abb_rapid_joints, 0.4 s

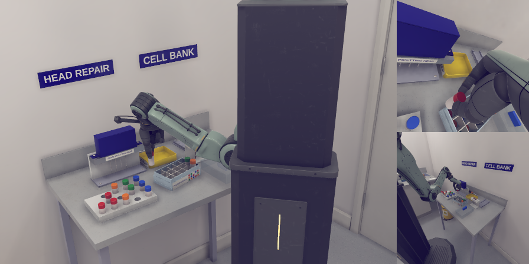R joints -84 16 103 -37 -105 63, 246 501 133, -1 1 -100, 99 12 0, 8, tips 20 37 148, 21 74 150, 8 54 76, -14 51 68. Torso joints 697. Base. Camera -1081 -27 821, 89 23 -40, 23 -97 -4
MoveAbsJ [-84.2,16.2,102.6,-37.1,-105.3,63.0], vmax, fine, tool0;
g_MoveTo 8.1;
Set_thumb [19.7,36.7,148.0];
Set_index [21.0,73.8,149.9];
Set_middle [8.5,54.0,76.2];
Set_ring [-13.6,51.5,67.8];
Set_torso [697.5];
Set_base [0.0,0.0,0.0];

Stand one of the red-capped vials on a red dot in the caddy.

MoveAbsJ [-71.3,10.2,110.9,-34.1,-101.7,52.6], vmax, fine, tool0;
g_MoveTo 0.0;
Set_thumb [20.4,45.6,145.8];
Set_index [22.0,65.4,147.3];
Set_middle [8.5,54.0,76.0];
Set_ring [-13.6,51.5,67.7];
Set_base [0.3,0.0,0.0];
